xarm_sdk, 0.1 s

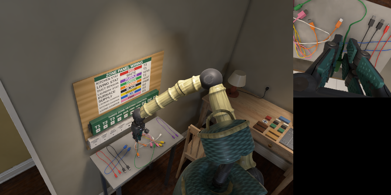R 632 156 226, 5 3 -100, -34 94 1, 12. Camera -235 454 1332, 72 -29 -63, -34 -94 5
arm.set_servo_cartesian([632.2, 155.8, 226.4, 179.6, 3.4, -160.4])
arm.set_gripper_position(88)

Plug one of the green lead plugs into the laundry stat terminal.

arm.set_servo_cartesian([676.1, 168.6, 189.2, 179.7, 3.9, -160.5])
arm.set_gripper_position(3)
